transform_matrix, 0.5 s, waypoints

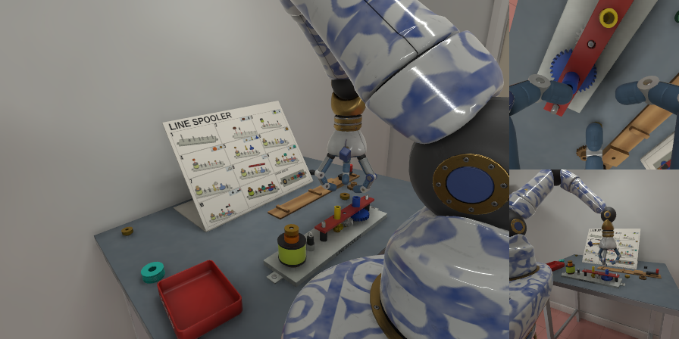R 227 -366 887, 0 1 -100, 92 -40 0, 45, tips 0 -31 132, 26 15 132, -26 15 133. Base. Camera 131 288 1185, 43 -83 -35, -90 -43 -8
matrix: 0.397 0.918 0.003 0.227 0.918 -0.397 0.010 -0.366 0.010 -0.001 -1.000 0.887; gripper: 0.045; thumb: 0.000 -0.031 0.132; index: 0.026 0.015 0.132; middle: -0.026 0.015 0.133
base: 0.000 0.000 0.000

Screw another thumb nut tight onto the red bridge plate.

matrix: 0.367 0.930 0.002 0.241 0.930 -0.367 -0.002 -0.473 -0.001 0.003 -1.000 0.859; gripper: 0.039; thumb: 0.000 -0.028 0.132; index: 0.024 0.014 0.132; middle: -0.023 0.013 0.132
